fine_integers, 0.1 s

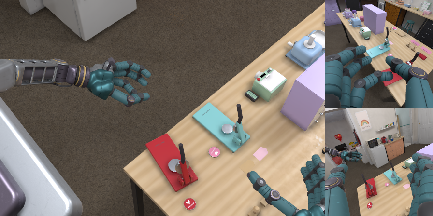R 385 -751 481, 93 36 -7, 32 -90 -29, 202, tips 0 -119 232, 37 116 235, 0 116 235, -37 116 235. L 799 -265 341, 11 -89 -44, -98 -17 10, 44, tips 0 37 232, 37 -52 235, 0 -36 234, -37 32 200. Camera -164 -357 1701, 54 1 -84, 3 -100 1
38519,-75068,48053,-20232,-725,-17807,20170,0,-11901,23208,3685,11633,23473,0,11633,23473,-3685,11633,23473,79902,-26466,34054,17007,-13496,9656,4403,0,3665,23217,3685,-5182,23482,0,-3568,23422,-3685,3185,19951

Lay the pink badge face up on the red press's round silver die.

38491,-75103,48048,-20197,-755,-17817,20170,0,-11900,23209,3685,11633,23474,0,11633,23474,-3685,11633,23474,80024,-31541,31226,17429,-14411,9144,4410,0,3643,23227,3685,-5220,23506,0,-3638,23490,-3685,3285,19545
